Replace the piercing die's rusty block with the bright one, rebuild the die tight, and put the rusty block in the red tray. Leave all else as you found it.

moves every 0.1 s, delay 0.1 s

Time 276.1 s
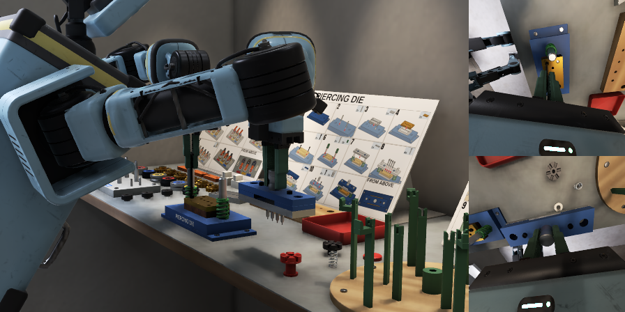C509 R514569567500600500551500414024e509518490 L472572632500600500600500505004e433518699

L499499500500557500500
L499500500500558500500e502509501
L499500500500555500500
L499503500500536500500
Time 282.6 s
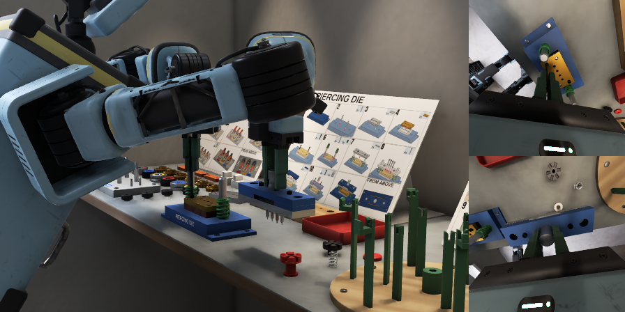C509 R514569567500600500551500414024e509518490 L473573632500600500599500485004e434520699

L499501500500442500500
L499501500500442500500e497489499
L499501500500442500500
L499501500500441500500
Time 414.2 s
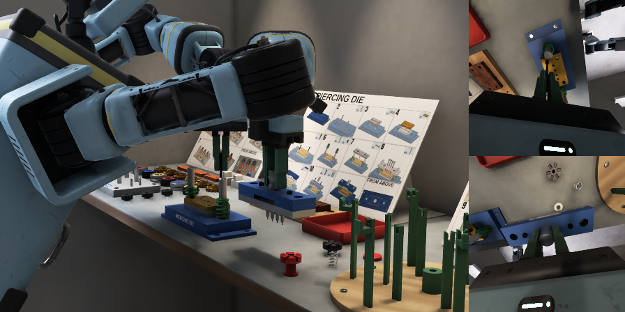C509 R514569567500600500551500414024e509517490 L489571619500600500400500505004e441496677

L499504500
L499504500499502499500
L499503500499512500500
L500501500500522500500e502505502
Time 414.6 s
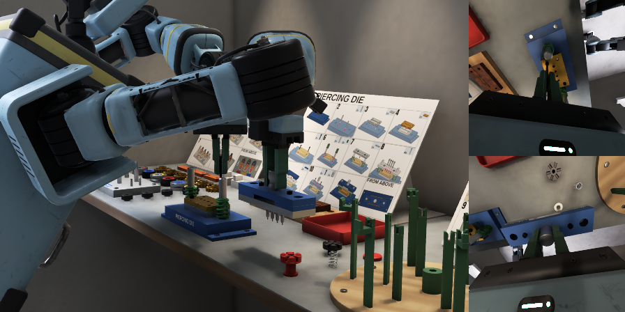C509 R514569567500600500551500414024e509517490 L489572619500600500400500508004e441497677

L500501500500527500500
L500501500500528500500
L500501500500528500500
L499501500500529500500
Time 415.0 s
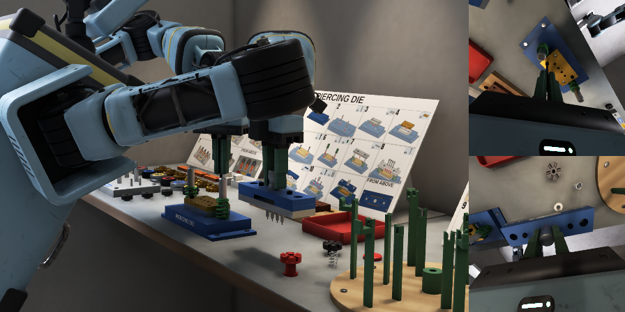C509 R514569567500600500551500414024e509517490 L489573619500600500411500545004e442500678

L499501500500529499500
L499501500499527500500
L500500500499517500500
L499500500500506500500
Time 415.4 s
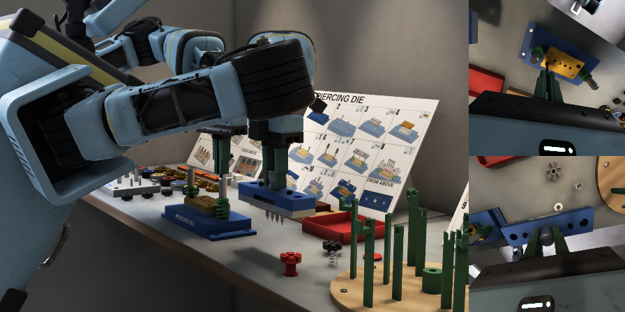C509 R514569567500600500551500414024e509517490 L489573618500600500435500576004e443503680

hold
hold
L499501500500522500500e501503501
L500501500500544500500
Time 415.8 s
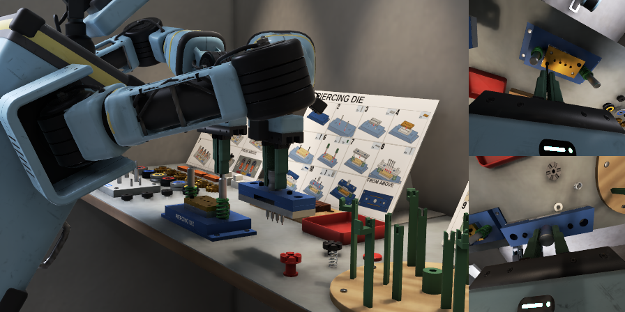C509 R514569567500600500551500414024e509517490 L489573618500600500439500579004e443503680

L500501499500553500500
L499501499500554500500
L499501500499554500500e502511504
L499501500499554500500
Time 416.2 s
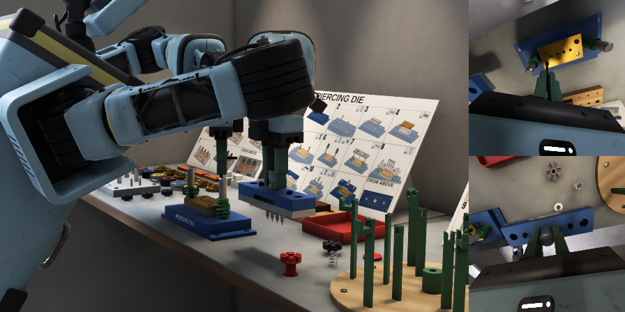C509 R514569567500600500551500414024e509517490 L489573618500600500512500599004e445508681

L499501500500554500500
L499501500500554499500
L498501500500554500500
L498501500500555500500e501508503
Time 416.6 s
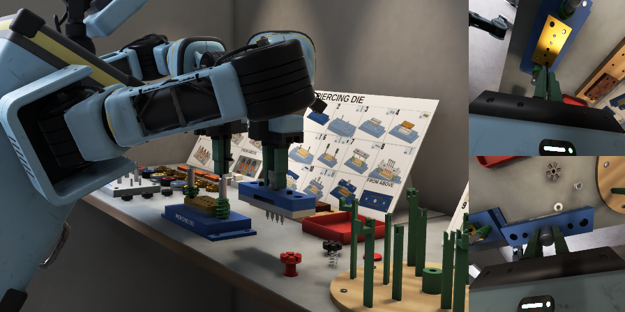C509 R514569567500600500551500414024e509517490 L489573618500600500579500561004e446513682

L498501500500554500500
L498501501500554500500
L499501501500554500500
L499501501500554500500
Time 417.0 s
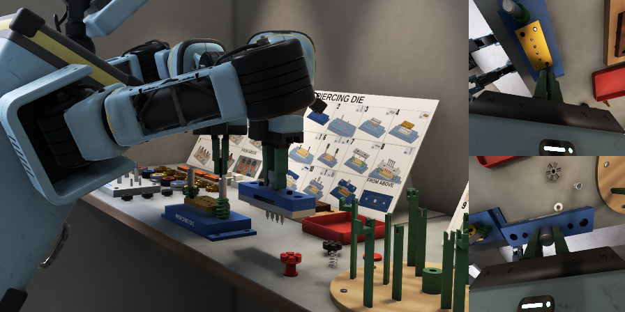C509 R514569567500600500551500414024e509517490 L489573618500600500599500485004e447517683

L499501501500554500500e501506501
L499500501500554499500
L499500501500554499500
L499500502500553500500
